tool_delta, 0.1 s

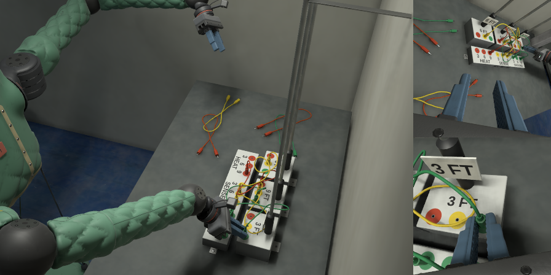R 119 1162 859, 71 70 2, 4 -1 -100, 12. L 56 944 1499, 38 55 -74, -56 -50 -66, 31. Base. Camera 1249, 1 68 74, 100 -1 0

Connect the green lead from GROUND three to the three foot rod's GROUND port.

R494499507500498500489 L500501500
